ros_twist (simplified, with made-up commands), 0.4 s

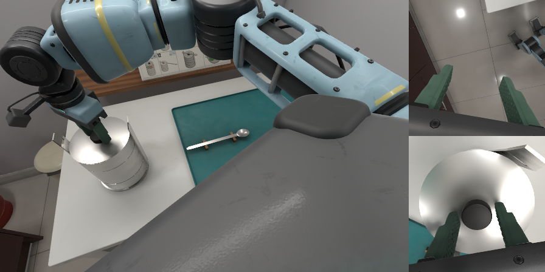R 542 -5 200, 0 1 -100, 91 42 0, 47. L 368 339 318, 0 0 -100, -74 -67 0, 62. Base. Head -39 54. Camera 159 -46 569, 46 -37 -81, -63 -78 0

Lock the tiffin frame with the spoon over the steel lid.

right_twist: {linear: {x: 0.000, y: 0.000, z: 0.035}, angular: {x: 0.00, y: 0.00, z: 0.00}}
right_gripper: {position: 0.050}
left_twist: {linear: {x: 0.000, y: 0.000, z: 0.000}, angular: {x: 0.00, y: 0.00, z: 0.00}}
left_gripper: {position: 0.062}
cmd_vel: {linear: {x: 0.000, y: 0.000}, angular: {z: 0.000}}
head: {pan: 0.00, tilt: 0.00}
